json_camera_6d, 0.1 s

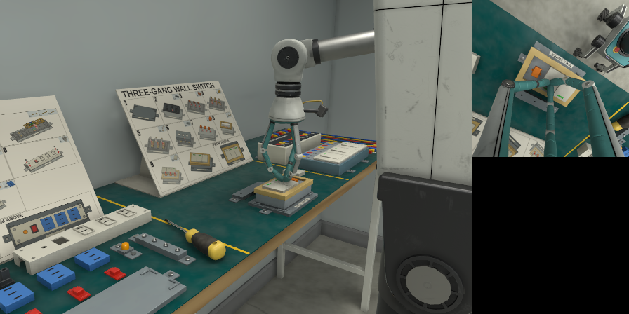R 119 53 921, -1 96 28, -57 23 -79, 0, tips 0 -8 196, 6 2 196, -4 2 196. Base. Camera 359, 1 -96 -27
{"arm": {"position": [0.119, 0.053, 0.921], "rotation": [0.820, 0.168, -0.547, -0.572, 0.230, -0.787], "gripper": 0.000, "thumb": [0.000, -0.008, 0.196], "index": [0.006, 0.002, 0.196], "middle": [-0.004, 0.002, 0.196]}, "base": [0.000, 0.000, 0.000]}

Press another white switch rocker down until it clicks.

{"arm": {"position": [0.119, 0.045, 0.920], "rotation": [0.830, 0.163, -0.534, -0.558, 0.232, -0.797], "gripper": 0.010, "thumb": [0.000, -0.020, 0.198], "index": [0.014, 0.009, 0.197], "middle": [-0.015, 0.008, 0.197]}, "base": [0.000, 0.000, 0.000]}
